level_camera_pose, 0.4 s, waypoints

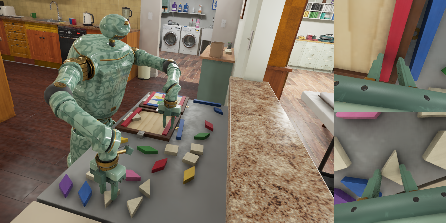R -150 567 529, 0 100 0, 88 1 -48, 39. L 50 552 986, 0 100 0, 97 0 -26, 29. Base. Camera 592, 4 43 90, 100 -8 0
R463642382500600500588501452039 L513638497500600500597500474029 B500500500

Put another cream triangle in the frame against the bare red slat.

R463642382500600500588501452000 L521627504500600500597500474029
